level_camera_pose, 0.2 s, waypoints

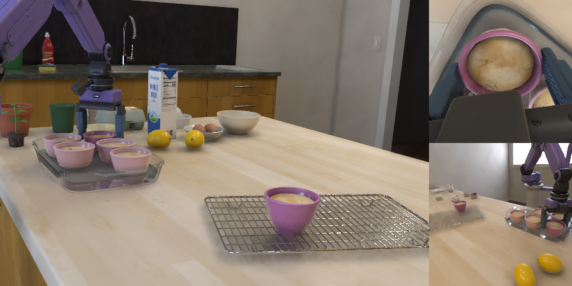R -283 279 1245, 0 100 0, 98 0 -22, 94. Camera 1192, 1 22 97, 100 -4 0
R429570561500600500598500478094

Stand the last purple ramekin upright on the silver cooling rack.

R429570561500600500598500478054
